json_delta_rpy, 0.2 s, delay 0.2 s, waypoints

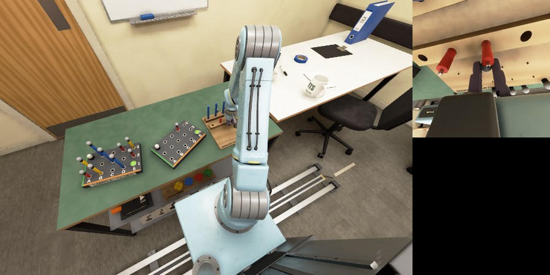R 466 -210 39, 1 -1 -100, 0 -100 1, 17. Camera 6 153 698, 52 -25 -81, -43 -90 0

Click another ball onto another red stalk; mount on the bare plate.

{"arm": {"position": {"x": 8.6, "y": 18.1, "z": 50.0}, "rotation": {"roll": 0.3, "pitch": 0.4, "yaw": -0.2}, "grip": 0.00}}
